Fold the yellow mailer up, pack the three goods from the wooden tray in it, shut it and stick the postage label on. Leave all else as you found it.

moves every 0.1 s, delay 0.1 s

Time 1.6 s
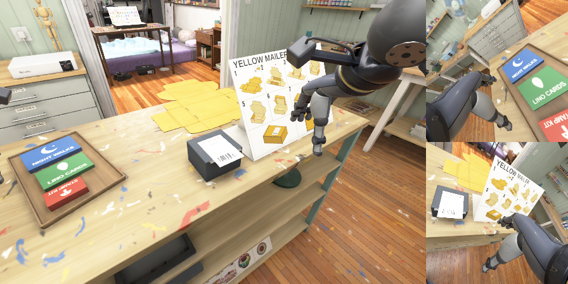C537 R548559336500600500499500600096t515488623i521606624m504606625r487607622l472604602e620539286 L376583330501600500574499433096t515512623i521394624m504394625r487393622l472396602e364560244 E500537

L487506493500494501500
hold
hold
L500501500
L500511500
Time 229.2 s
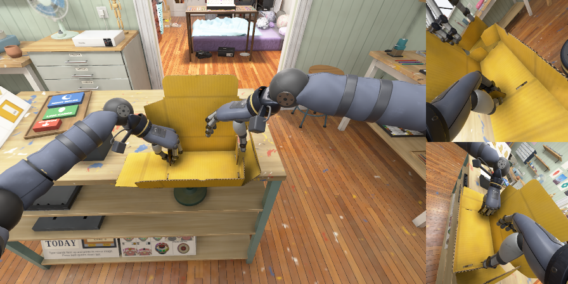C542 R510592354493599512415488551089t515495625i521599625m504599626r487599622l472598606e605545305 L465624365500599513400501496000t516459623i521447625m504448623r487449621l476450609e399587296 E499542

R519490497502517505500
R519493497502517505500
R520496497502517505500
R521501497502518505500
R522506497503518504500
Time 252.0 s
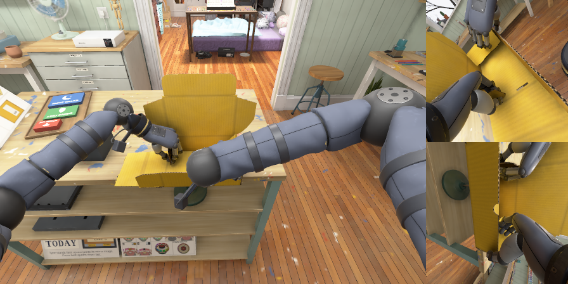C542 R513615347564572526452511587052t515513624i521581625m504579625r487581622l472583610e571549320 L465624366501599511400502495000t516458622i521447625m504448623r488450621l476451608e400587297 E499542

R500507505498502496500
R500507505498502496500m501501501
hold
R501505504
hold
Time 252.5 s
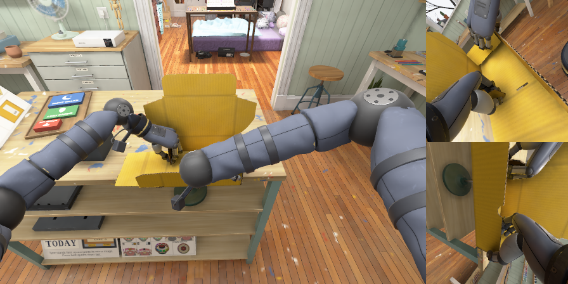C542 R514616348569568524455514588051t515514624i521580625m504579625r487580622l473582610e567550320 L465624366501599511400502495000t516458622i521447625m504448623r488450621l476451608e401587297 E499542

Rm500501500
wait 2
R501504503500501501500t500498500i500502500m500504501r500502500l500502500
R501504502501501501500t500496500i500504500m500506501r500504500l500504500
R502504501501501501500t500495500m500507501r500504500l500504500
R502504501501501501500i500503500m501506500r500504500l500503500
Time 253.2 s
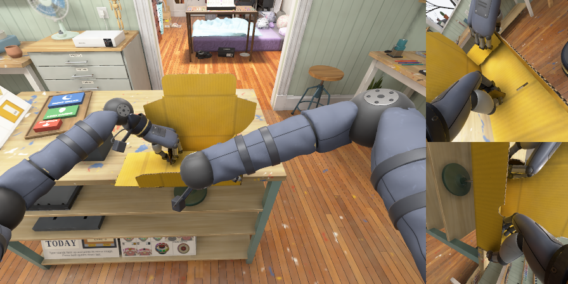C542 R514616347568569525455513588054t515512624i521582625m504582625r487582622l472585610e567550320 L465624366501599511400502495000t516458622i521447625m504448623r488450621l476451608e400587297 E499542

R502504501501501501500t500496500i500503500m501507500r500504500l500502500
R502504502501501501500t500496500i500504500m501506500r500504500l500503499
R502503502501501501500t500496500i500504500m500506500r500504500l500503499
R502503501501501501500t500496500i500504500m500506500r500504500l500504499
R502503501501501501500t500496500i500504500m499506500r500504500
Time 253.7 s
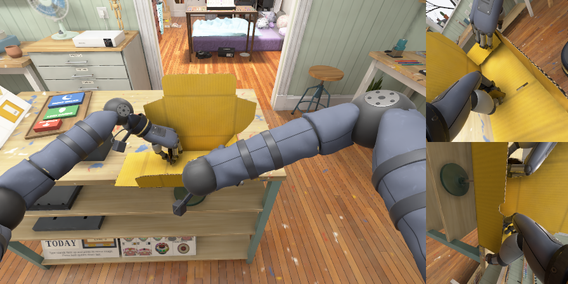C542 R515617345567569526456509589068t515506624i521587625m505591625r487588622l472590609e568551320 L465624366501599511400502495000t516458622i521447625m504448623r488450621l476451608e400587297 E499542

R502504502501500501500l500502499
R505504504501494502500m499501500e512495498
R507504506500487503500e522491495
R509503506500483503500m499498501l500500501
R509504506499482503500m500497501l500501500
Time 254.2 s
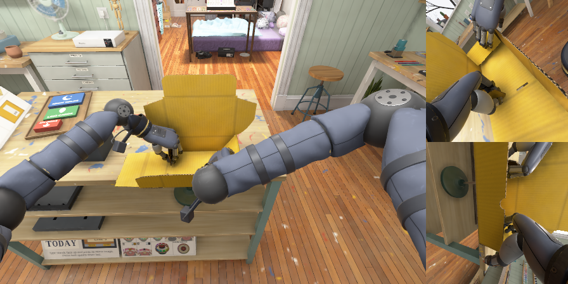C542 R517617345562571534448505585076t515502624i521591625m504596625r487592622l472593608e573549319 L465625366502599511400502495000t516458622i521447625m504448623r488450621l476451608e401587297 E499542

R508503508498483504500m500496501
R507503509496484504500t500502500i500498500r500498500l500498501
R506503510494484505500i500499500m500501500r500496500l500496501
R505503511492485505500t500506500i500497500m500500499
R504502512491485505500t500507500i500497500m500499499e528492484
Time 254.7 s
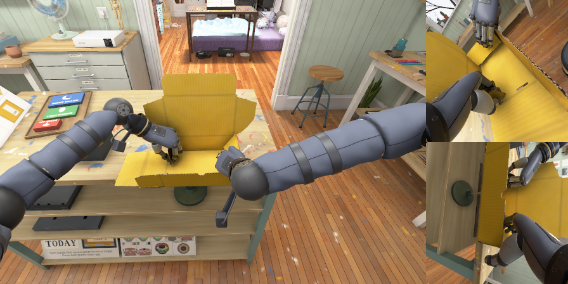C542 R520617347544576548424503564074t515504624i521591625m504594626r487590622l473591608e591546313 L465624366501599511400502495000t516458622i521447625m504448623r488450621l476451608e400587297 E499542

R503502513491485505500t500507500i500496500m500497500l500499500e524491485
R503502512490486505500t500506500i500495500m500496500l500497500e520491486
R501503512489487504500t500506500i500494500m500495500l500496500e512489490
R500503512489488504500t500505500i500494500m500496500l500496500e505486493
R500502512488488504500t500505500i500494500m500496500l500497500e501485495
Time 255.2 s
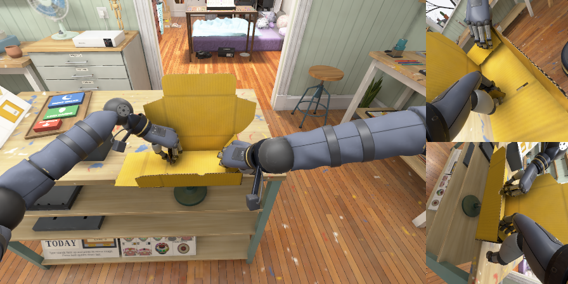C542 R520617351525586544409505542060t515513624i521587625m504590625r487588622l473586609e602542307 L465624366501599511400502495000t516458622i521447625m504448623r488450621l476451608e400587297 E499542

R500502511488489503500t500504499i500494500m500496500l500497500e500489497
R499502512488489503500t500504499i500494500m500496500l500497500e499497500
R499503512488489503500t500504500i500494500m500496500l500496500e496501503
R498503512488490502500t500503500i500494500m500497500
R497503512487490500500t500503500m500497500l500497500
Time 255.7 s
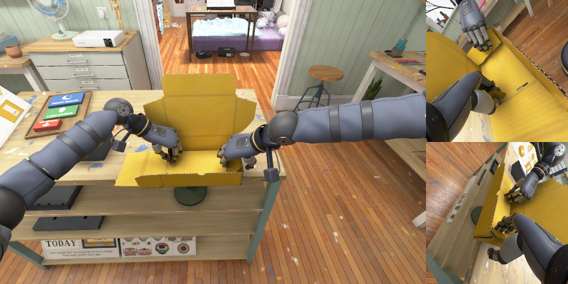C542 R520618354512595528402506521048t515520624i521581625m504584625r487588622l473581609e602538305 L465624366501599511400502495000t516458622i521447625m504448623r488450621l476451608e400587297 E499542

R497504511487489499500t500503500i499495500m500497500l500497500
R497504510487489499500t500503500i499495500m500497500l500497500
R497504509487491499500t500503500i500495500m500497500l500497500
R497504508492495500500t500503500i500495500m500497500l500497500
R498504506497498500500t500503500m500497500l500497500
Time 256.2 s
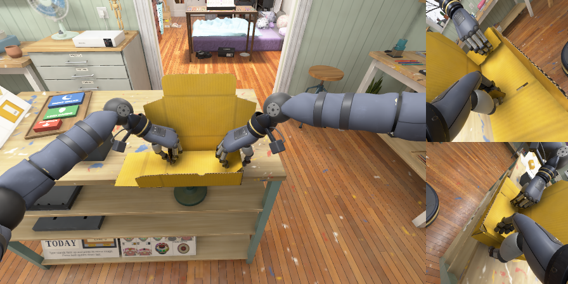C542 R519618356510599508400510500039t516524624i521576625m504579625r487588622l473576609e598547310 L465624366501599511400502495000t516458622i521447625m504448623r488450621l476451608e400587297 E499542

Rt500503500i500496500m500497500l500497500
Rt500503499i500495499m500497500l499497500
Rt500503499
R500503504t500503499i500495499m500498500l500498500
R500503504t500504500
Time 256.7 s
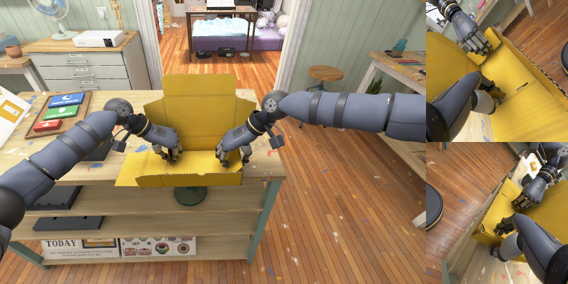C542 R518619357510599506400510498033t516526624i521573625m504575625r487588622l472572609e597548311 L465624366501599511400502495000t516458622i521447625m504448623r488450621l476451608e400587297 E499542

R499506505498500499500t500505499i500495499r500499500
R499509506496501498500t500506499i499494500m500498500
R498510507496501497500t500508498i499493499m500498499l500499500
R498511508496501497500t501509498m500497499r500499500
R499510507497500497500t501511497i500494499l500499500
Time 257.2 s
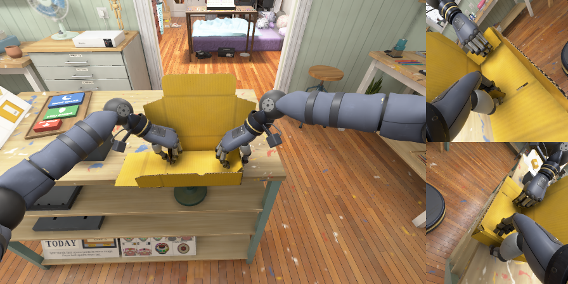C542 R518620357512599502401512499029t516527624i521570625m504573625r487587622l473571609e594549312 L465625366501599511400502495000t516458622i521447625m504448623r488450621l476451608e400587297 E499542

R500508506499500497500t501513497m500498500r500498500
R501508505500500497500t500514496e496494501
R501508505500500497500t500514496i500494499m500498500r500498500l500499500e495496502
R502508505t500514496i499493499r500498500
R502508505499500498500t500515496i499492498m500497499r500498500
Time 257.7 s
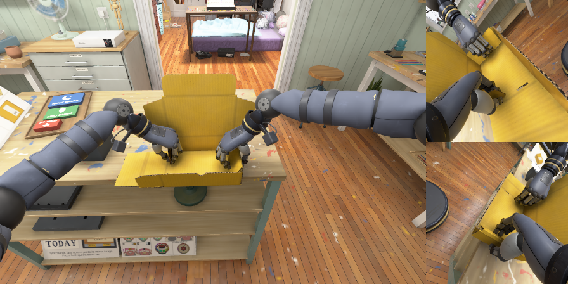C542 R518621358516599501401516499026t516529623i521569625m504571624r487585622l473570609e592547313 L465624366501599511400502495000t516458622i521447625m504448623r488450621l476451608e400587297 E499542

R502508505499500497500
R502508505t500515496i500490498m500495499r500497500l500499500
R502509505500500497500t500516495i500489498
R503509505t500517495m500494499r500497499
R503508505499500500500t501517494i499488497r500497499
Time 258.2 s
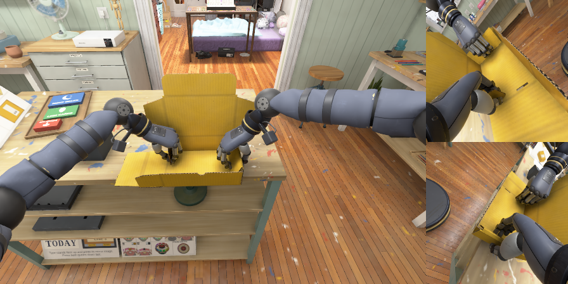C542 R519621358519598501402519499023t516532623i521569625m504571624r487582622l473568609e591547314 L465624366501599511400502495000t516458622i521447625m504448623r488450621l476451608e401587297 E499542

R504507506499500503500t501518494m500494498r500496500
R505507505499500505500t501518494i499487497m500493498r500497500
R505506505500500505500t501519493i499486496r500497500
R504506505500500503500i499484496m500492497r500496500
hold
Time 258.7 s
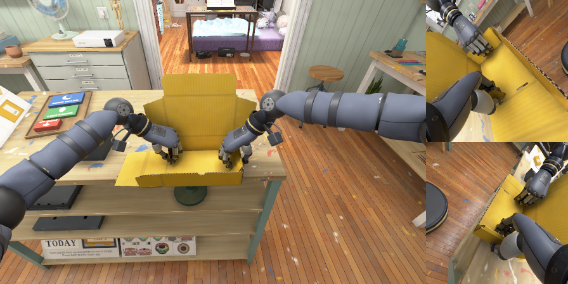C542 R520621358513599501401513499021t516535622i521570625m504571625r488577621l473568609e595549312 L465624366501599511400502495000t516458622i521447625m504448623r488450621l476451608e401587297 E499542

Rt501518493i499482495m501490497r500496500
Rt501520492i499480494m501489496r500496499l500498500
Rt501521491i500479493m501488496r500496499
Rt501522491r500496500
Rt501523490i499478493m500488496
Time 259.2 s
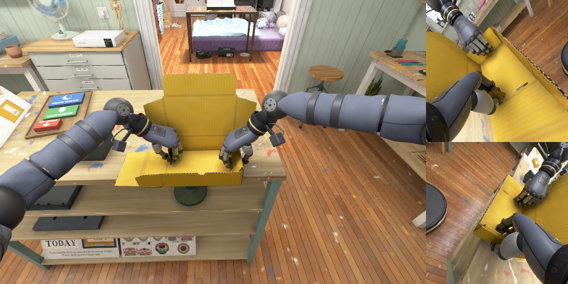C542 R520621358511599501401511498019t516536622i521569625m504571625r488571621l473567609e595550312 L465624366501599511400502495000t516458622i521447625m504448623r488450621l476451608e401587297 E499542

Rt502524490m500488496r500497500
Rt502526489m500487496r500496499
R502506506499501501500t501521491i500481494m500489496
R502505506499501502500t500515495i500485496m500491497r500497500
R502505506499500503500t500511497i500487497m500492497r500498500
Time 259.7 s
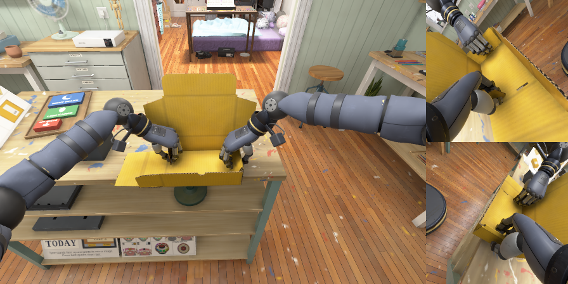C542 R520621358510599501401510499018t516536622i521569625m504570625r487569621l473566609e596550312 L465624366501599511400502495000t516458622i521447625m504448623r488450621l476451608e401587297 E499542

R502505506499500503500t499508498i499488497
R502505506500500503500t499506499i499489498m500493498
R502505506500501503500t499505498i499489497m500494498
R503504506500501503500i499490498m500495499
R503504506499500503500t500504499i500493498m500497499r500499500
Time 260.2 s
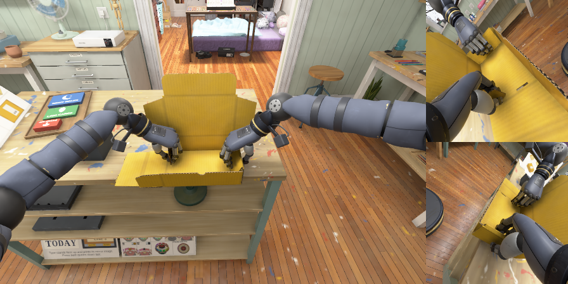C542 R520621358504600501400504499020t515534623i521568625m504569624r487569621l473566609e598552311 L465624366502599511400502495000t516458622i521447626m504448623r488450621l476451608e401587297 E499542

R503504506499500503500t500502500i500498500m500499500r500499500
R502503506500500504500t500499501i500501500m500501500r500501500l500501500
R503501506500500509500e510507494
R504499505499500515500
R505498505499501518500m500498499
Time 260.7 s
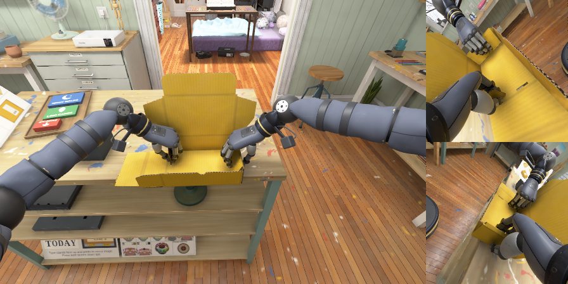C542 R520620358493600500400493498024t515532624i521571626m504571625r487571622l473567609e601555309 L465624366502599511400502495000t516458622i521447626m504448623r488450621l476451608e401587297 E499542

R505497505499501519500
R504498505500500519500i500498499r500498500
R504499505500500519500i500498500l500499500
R503500504499501519500m500498500r500499500l500498500e509533486
R503501504499501519500t500501499m500499500e505537486
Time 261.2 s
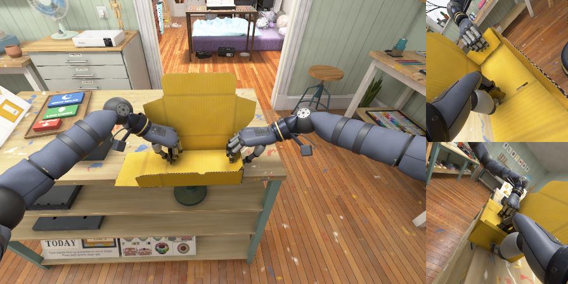C542 R521617358459591500409459498022t515532624i521569626m504570624r487570622l473569609e609568303 L465624366502599511400502495000t516458622i521447626m504448623r488450621l476451608e400587297 E499542

R504502504499500520500e502537486
R504502505500500518500t501502499e499533488
R502505505500501511500t501503499l501496499e498524492
R501508505l501494499e498514495
R501511504499501501500t501504499r500499499e498510497
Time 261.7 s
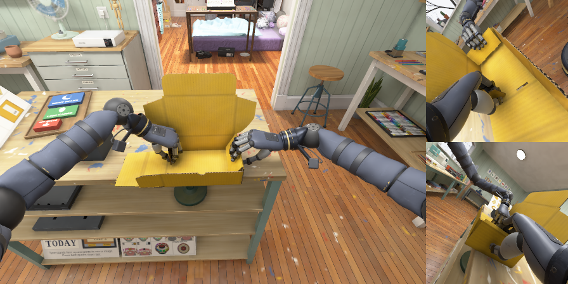C542 R521617358436577499423436498023t515531623i521569626m504569624r487570622l473571609e609586297 L465624366502599511400502495000t516458622i521447626m504448623r488450621l476451608e400587297 E499542

R501513504i500500499m500501500l501492499e498509497
R501515504m500501500l501491499e497510498
R500517504m500499500l501489499e497510497
R500517504t500497501i500497499m500500501r501500500l500497500
Rt500501500i500495499m500499500l500498500
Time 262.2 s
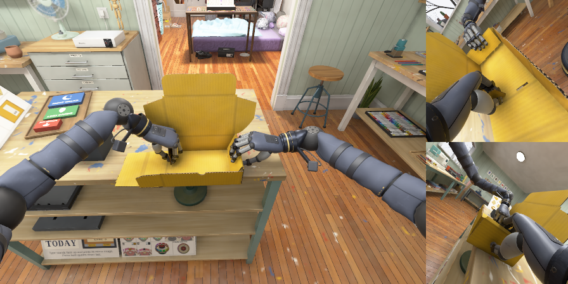C542 R521619359435576500424435497021t516534622i521570625m504570625r487571621l473574609e608590296 L465624366501599511400502495000t516458622i521447626m504448623r488450621l476451608e401587297 E499542

Rt500505499i499493499m500498499l500498500
Rr500499500l500498500
hold
Rt501505499i500493499
R500509504t501503499i500495499m500498500l500497500
R501504504t500501500i500498500m500499500r500499500l500499500
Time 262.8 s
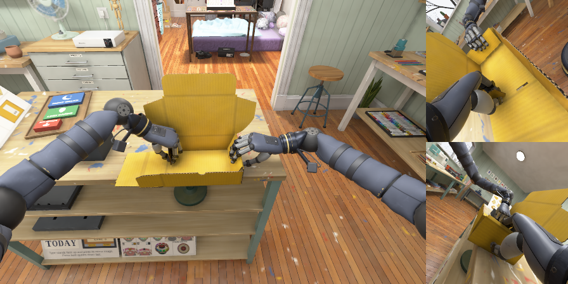C542 R522620359436576500424436497022t515534623i521570625m504571625r488573622l473578609e608590296 L465624366502599511400502495000t516458622i521447626m504448623r488450621l476451608e401587297 E499542

R502500505498500499500t500499500i500501500m500501500r500501500l500500501
R502499505l500500501e499502500
R501499504499500499500i500499500m500499500l500499500e498504500
R500500504499500498500r500499500l500500499
R500501504499500498500m500498499r500498500
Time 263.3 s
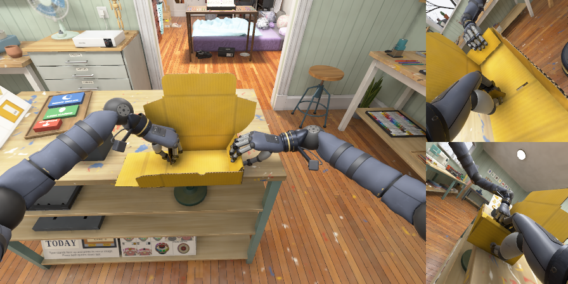C542 R522619359437578499422437498025t515533623i521572626m504573626r488574622l473578609e608591295 L465624366502599511400502495000t516458622i521447626m504448623r488450621l476451608e401587296 E499542

R500501504499500498500i500497499m500498499
R499502504499500497500m500498499l500498500
R498504503500500491500r500498499l500495500
R496505503500500485500t500499500i499499499m500499499r500500499l500497500
R495506502500500481500m500500499
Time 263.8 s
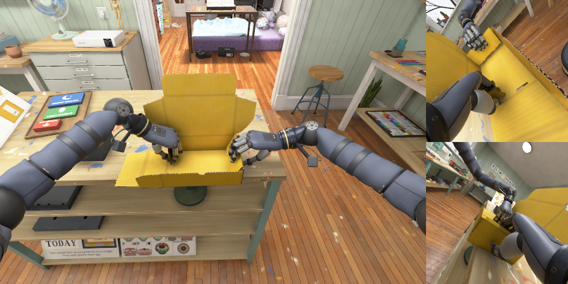C542 R522619358445583499417445497024t515533623i521571625m504572625r488573622l473576608e608589297 L465624366502599511400502495000t516458622i521447625m504448623r488450621l476451608e400587296 E499542

R495507502500500481500t500499500r500501500
R496506503500501483500
R497505503501502484500t500496500i500502500m500503500r500503500l500503500
R497505503502502484500i500503500m500504500r500501500e498478509
R498505503502502483500t500493501i500504501m500505501r500502500l500504500
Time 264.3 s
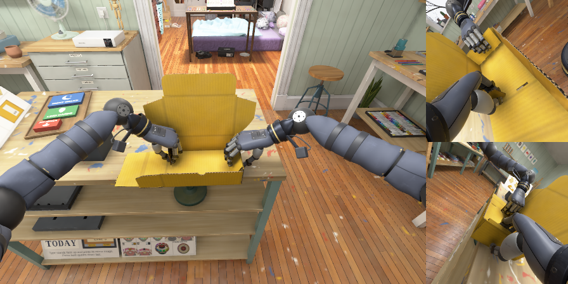C542 R521621358474597502403474499029t515530623i520574625m504575624r488575621l473577608e607579301 L465624366502599511400502495000t516458622i521447625m504448623r488450621l476451608e400587297 E499542

R499504503503504485500t500491501i501504500m500505500r500502500
R499503502503505487500t500490501i501505500m500504501r500503500l499503501
R500503501503506491500t500490501i501505500m500504501r500504500l499503501
R499504500503507494500t500492501i500505500m500503501r500504500l499503500
R499504500502508496500t500493500i500502500m500504500r500505500l500503500
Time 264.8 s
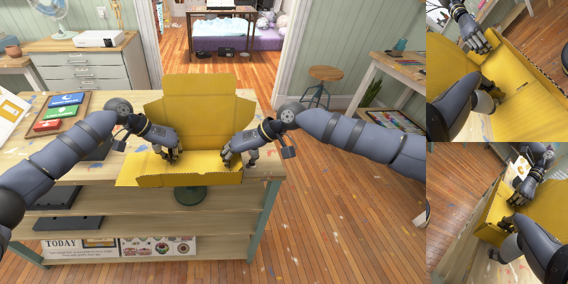C542 R521621357497600509400496506050t515517624i521581625m504582626r487581621l473582609e606569305 L465624366502599511400502495000t516458622i521447625m504448623r488450621l476451608e400587297 E499542

R499503500502508497500t500495500i500501500m500504499r500504500l500504500
R499503500502509498500t500495500i500502500m500505499r500505500l501502500
R499503500503509498500t500495500i500503500m500505500r500505500l500504500
R499503500503509498500t500495500i500504500r501505500l500501501
R499503500502509498500t500495500i500504500r501504500l500504500
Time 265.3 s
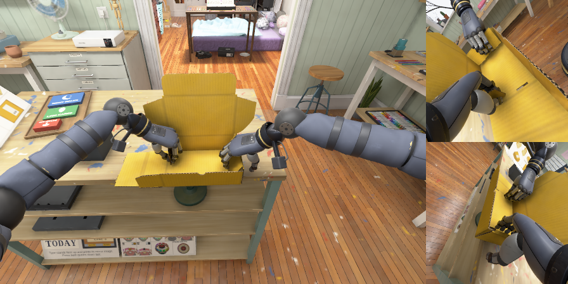C542 R521621355504599515403500522064t515509624i521585625m504589625r487589621l473588609e609565303 L465624366502599511400502495000t516458622i521447625m504448623r488450621l476451608e400587297 E499542

R498504500501509498500t500496500i500504500r500504500l500503499
R497503500501510498500t500496500i500504500m500501500r500503500l500504498
R497503499501510498500t500496500i500504500m500503500r500503500l499505498
R497503498502510498500t500496500i500503500m501504500r500501500l499506498e499496501
R497504498502510498500t500495500i500504500m501504500r500501500l499506498
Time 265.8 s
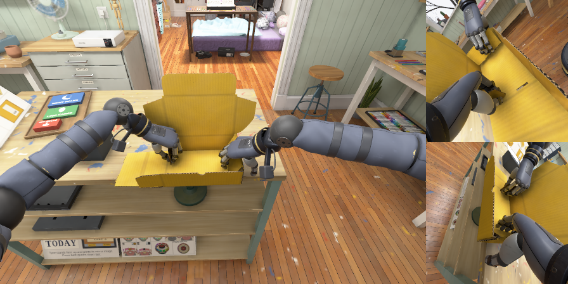C542 R521621353510598518408502539075t515503624i521592625m504593625r488595621l473591609e609564303 L465624366502599511400502495000t516458622i521447625m504448623r488450621l476451608e400587296 E499542

R497503499501510498500m500503500l499506497
R497503499501511498500t500495500i500504500m500503500r500502501l500505498
R496503498501511498500i500503500r500502501l500503499
R495504497500513498500
R493503498499516498500t500497500i500503500m500503500r500502500l500503499
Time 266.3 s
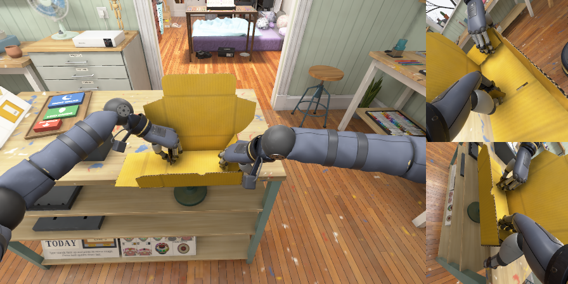C542 R519622350517597518418503557087t515496624i521597625m504597625r488600622l472598606e608564304 L465625366502599511400502495000t516458622i521447625m504448623r488450621l476451608e400587296 E499542

R491503498499518498500
R490503498499518498500t500501500i499500500m499500500r499498500l500499500
R490502500498517498500i500498500m500499500r499496500e477498514
R490502502496516497500t500504500i500496500m500496500r500499500l499498501
R491502503495515496500t500503501i500498500m500499500r500499500l499500500
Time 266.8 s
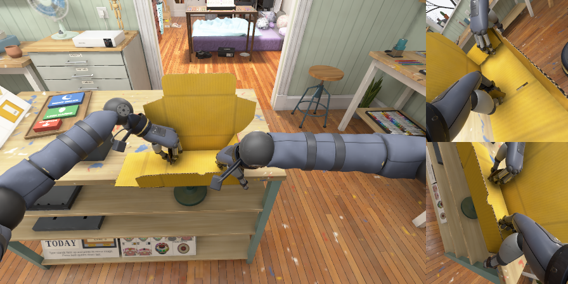C542 R515621347524596510440507580087t515496624i521598625m504598625r487600621l473596606e599565310 L465624366502599511400502495000t516458622i521447625m504448623r488450621l476451608e400587297 E499542

R491502504494514496500t500508501i500496501m500497500r500498501l499499501
R493502505495509497500t500511501i500495501m500497500
R496502506496504498500t500507500i500496500
R498502507496502499500t500507500i500496500m500497500r500499500l500501500
R498503508496501499500t500502500
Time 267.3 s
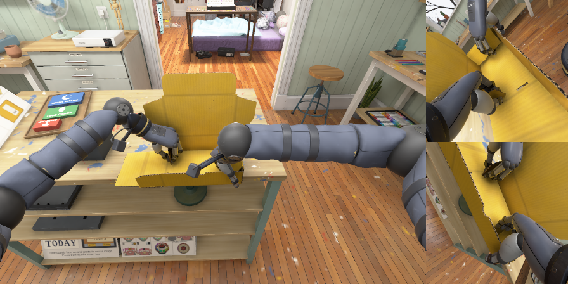C542 R512621347530595498455516588071t515506625i521591626m504594625r487599622l473595607e588564315 L465624366501599511400502495000t516458622i521447625m504448623r488450621l476451608e400587297 E499542

R498503508496501498500t500506500i500496500m500496500
R498502508496501498500t500502500i500497500l500499500
R498502507496501498500t500505500i500496500m500497500r500499500l499499501
R497502507497501499500m500498500l499498501
Rt500506499i500496500m500496500
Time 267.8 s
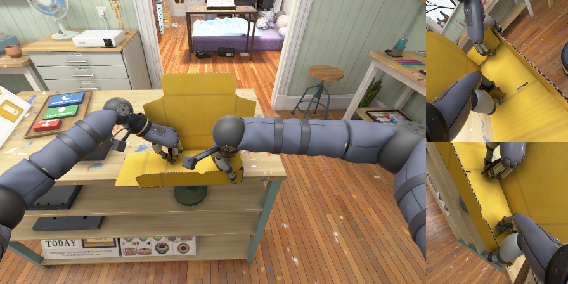C542 R511621349533594492457523588062t515511625i521586626m504590625r488598622l473593608e585563316 L465624366501599511400502495000t516458622i521447625m504448623r488450621l476451608e400587297 E499542

R499503505499501500500t500506499i500496500m500496500r500499500l499500500
R500503505t500507499i500495500m500495500
Ri500495499m500494500l500499500
Rt500504499
Rm500496500l499499500
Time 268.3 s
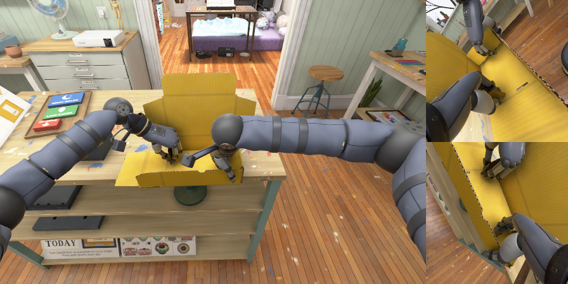C542 R511620349533594491458523588050t515516625i521579625m504582625r488597622l473591609e584563316 L465624366502599511400502495000t516458622i521447625m504448623r488450621l476451608e400587297 E499542

Rt500502500
R500503504t500501500
R502503504t499500500i500501500
R504503504
R505504504t499500500
R506504504
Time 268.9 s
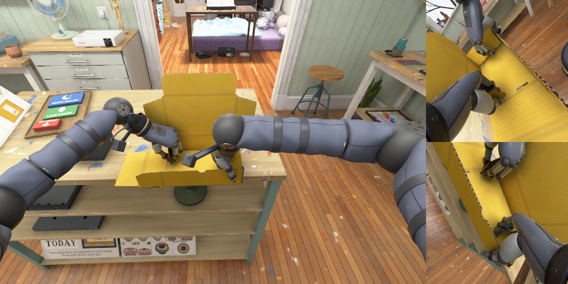C542 R512620349533594491458523588050t516515624i521579625m504580625r488597622l474589609e585563316 L465624366502599511400502495000t516458622i521447625m504448623r488450621l476451608e401587297 E499542

R506503505m500501500
R506503505
R506503504l497501500
R506503504t499500500
hold
